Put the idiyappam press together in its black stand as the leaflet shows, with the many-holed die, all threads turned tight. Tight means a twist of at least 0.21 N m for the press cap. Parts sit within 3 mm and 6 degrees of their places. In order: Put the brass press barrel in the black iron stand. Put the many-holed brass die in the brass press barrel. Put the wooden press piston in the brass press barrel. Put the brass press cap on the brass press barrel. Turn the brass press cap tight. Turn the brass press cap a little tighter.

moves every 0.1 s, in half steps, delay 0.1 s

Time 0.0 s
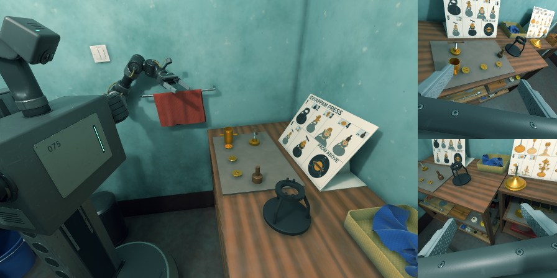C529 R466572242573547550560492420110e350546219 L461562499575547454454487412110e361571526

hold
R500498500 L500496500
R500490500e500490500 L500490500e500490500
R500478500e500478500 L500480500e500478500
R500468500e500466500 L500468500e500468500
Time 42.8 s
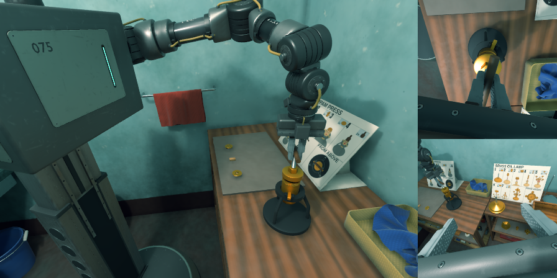C529 R482517225578547542551492414110e365491214 L555586368500600500598500479013e527494417

L502510499
L500508500
L496506500
L496506502
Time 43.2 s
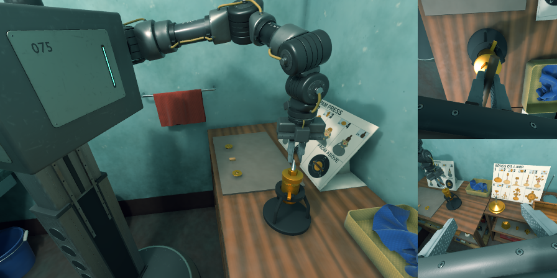C529 R482517224578547542551492414110e365491214 L555589368500600500598500479013e527496417

L499508503
L501510502
L501512502500504500500
L501512502500516500500
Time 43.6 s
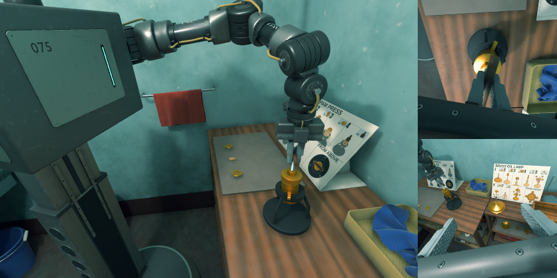C529 R482517225578547542551492414110e365491214 L555589368500600500598500479013e527496417

L501512502500534500500
L501506502498568501500e498484494
L498502501500598500500
L498502501500612500500
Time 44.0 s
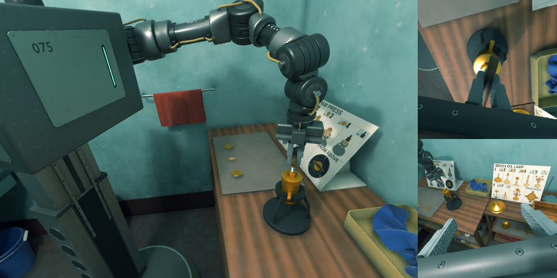C529 R482517225578547542551492414110e365491214 L555590368500600500589500454013e527495416

L500502500500616500500
L500502500500618500500e498488494
L501500502500610500500e501502502
L501500502500570500500
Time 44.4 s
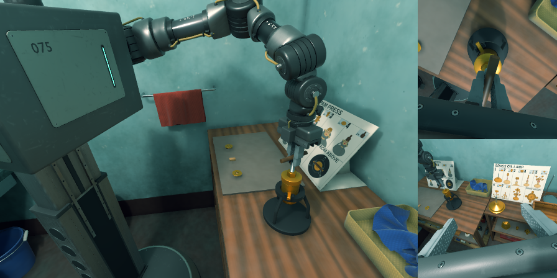C529 R482517225578547542551492414110e365491214 L555590368500600500528500404013e526491414

hold
L499500503500504500500
hold
hold
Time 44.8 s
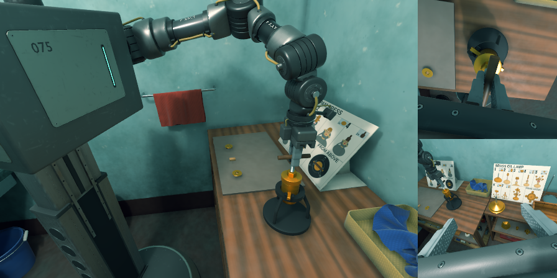C529 R482517225578547542551492414110e365491214 L555590368500600500497500400013e526491415

L501502502501500502510
L501502502500500500508
hold
L500500500498500501500
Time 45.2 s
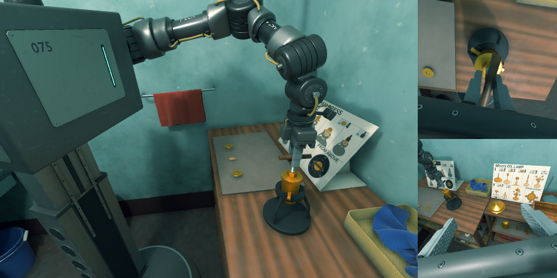C529 R482517225578547542551492414110e365491214 L555591368500600501497501400023e526491414

L500490500
L499472498
L494458492
L488450481
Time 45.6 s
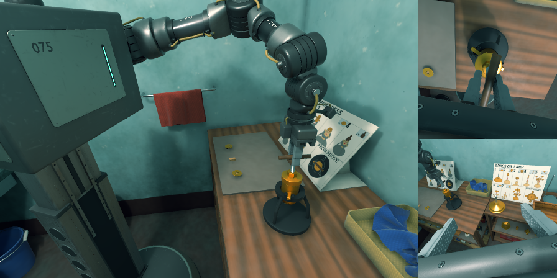C529 R482517225578547542551492414110e365491214 L555588368500600500497500400021e526490415

L481460471
L478480464
L481498471
hold
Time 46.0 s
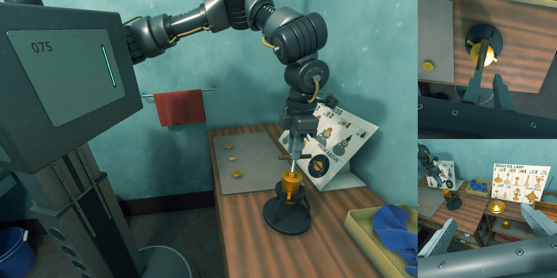C529 R482517225578547542551492414110e365491214 L551581363500600500497500400021e525485413

hold
hold
hold
L495514493500492500479
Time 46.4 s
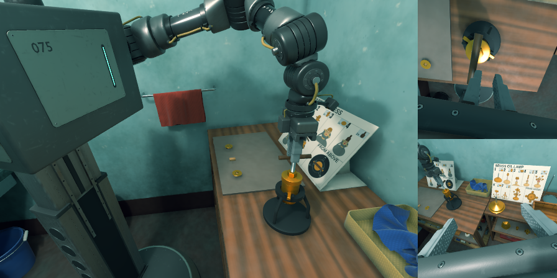C529 R482517225578547542551492414110e365491214 L550581361500600500497500400021e524485411

L490530487500482500500
L486534493500476500500
L484526509500476500500
L478514534500476500500
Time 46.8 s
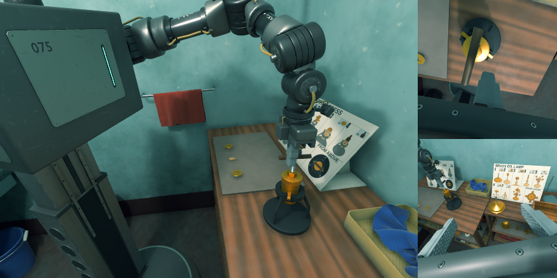C529 R482517224578547542551492414110e365491214 L549586360500600500507500400000e525489410

L476504554500476500500
L489500566500476500500
L509500566500478500500e503494558
L531500556500478500500
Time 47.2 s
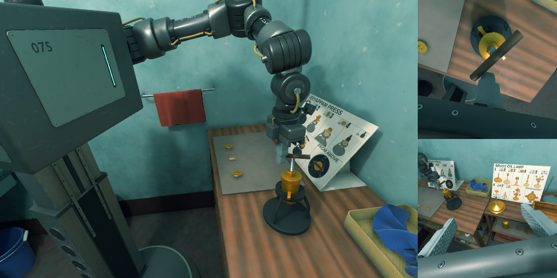C529 R482517225578547542551492414110e365491214 L545588369500600500524500403000e527491421

L550500544500476500500
L560500524500476500500
L565502504500476500500
L560502478502476499500
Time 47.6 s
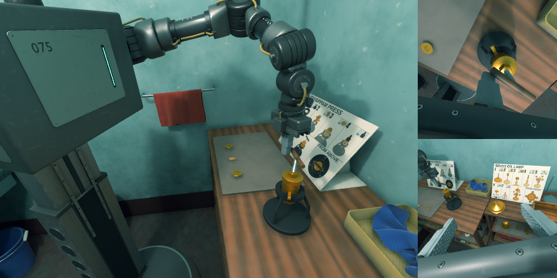C529 R482517225578547542551492414110e365491214 L553588378500600499540499408000e527491426

L550500459502476499500
L532500443500478500500
L513498435500478500500
L489498435499476498500
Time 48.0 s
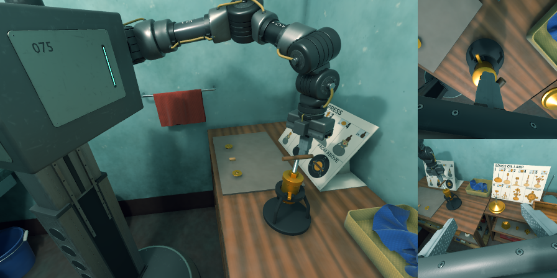C529 R482517225578547542551492414110e365491214 L564588371499600500555500417000e526495414

L470500441499476498500
L451500458500478500500
L440500476500478500500
L435500502500476500500e507494536
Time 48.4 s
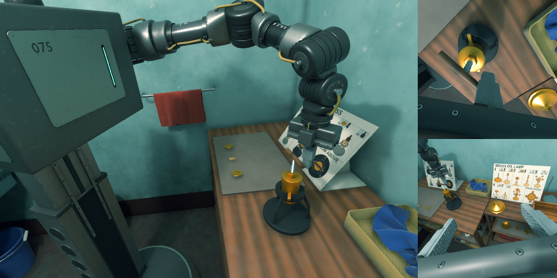C529 R482517225578547542551492414110e365491214 L559588359500600500568500427000e525497406

L437500521500476500500e509494551
L450500541498476501500e509496561
L465500554498478501500
L487500565501476502500
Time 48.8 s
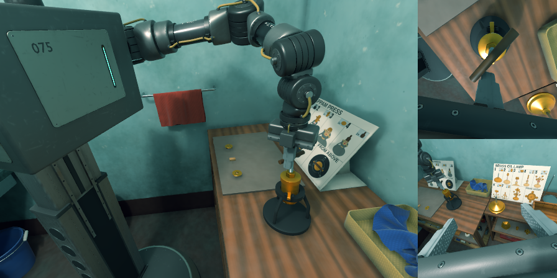C529 R482517224578547542551492414110e365491214 L547588362501600500580500440000e527496415

L507500567501476502500
L530500559501476502500
L548502547501476502500
L560502524500476500500
